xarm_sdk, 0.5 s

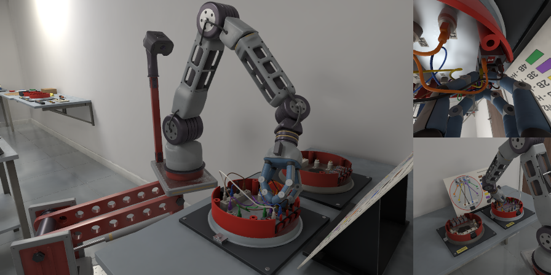R 395 -530 79, -48 -43 -77, 54 -83 13, 11, tips 19 -13 145, 18 14 144, -18 5 147, -18 -3 146. Base. Camera 22 -1037 414, 34 90 -27, 93 -36 -2
arm.set_servo_cartesian([394.8, -529.7, 79.0, 170.1, 38.9, 26.7])
arm.set_gripper_position(75)
arm.move_thumb(19.0, -13.1, 145.2)
arm.move_index(18.4, 14.1, 144.1)
arm.move_middle(-18.4, 5.4, 146.5)
arm.move_ring(-18.4, -2.9, 145.6)
base.move(0.0, 0.0, 0.0)

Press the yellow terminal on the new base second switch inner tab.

arm.set_servo_cartesian([394.8, -532.0, 78.1, 170.0, 38.8, 26.7])
arm.set_gripper_position(26)
arm.move_thumb(18.5, -10.7, 146.3)
arm.move_index(18.4, 6.1, 146.6)
arm.move_middle(-18.4, -46.6, 92.7)
arm.move_ring(-18.4, 46.6, 93.1)
